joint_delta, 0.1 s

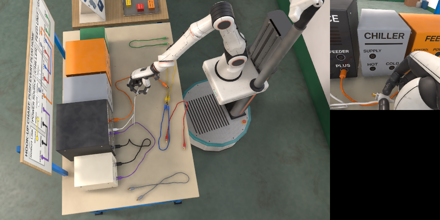R joints 13 19 131 -20 -18 65, 638 -48 127, 29 40 -87, 80 -60 -1, 0, tips 25 51 155, 26 81 157, 9 64 89, -14 61 79, -31 60 72. Torso joints 584. Base. Camera 763 695 1683, -15 -35 -93, -94 33 3

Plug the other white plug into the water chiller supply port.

R473498502718513334500t503519490i504481489m500500500r500500500l501499501 B500500500
